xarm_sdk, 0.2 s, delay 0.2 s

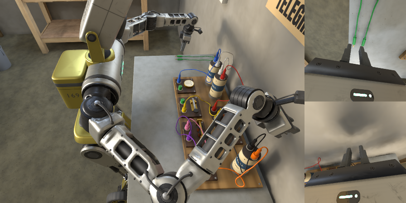R 614 -280 373, 82 0 -58, -1 -100 0, 24. L 449 571 76, -17 2 -98, -13 -99 0, 24. Base. Camera 209 -582 845, 1 66 -75, 100 -4 -2
right.set_servo_cartesian([614.4, -280.1, 372.6, -179.9, -54.8, -0.4])
right.set_gripper_position(183)
left.set_servo_cartesian([449.4, 570.7, 76.2, 179.9, 10.1, -7.3])
left.set_gripper_position(188)
base.move(0.0, 0.0, 0.0)

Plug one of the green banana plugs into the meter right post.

right.set_servo_cartesian([614.3, -280.1, 372.7, -179.9, -54.8, -0.4])
left.set_servo_cartesian([441.7, 574.2, 37.0, 179.9, 10.2, -3.1])
base.move(-0.1, 0.0, 0.0)
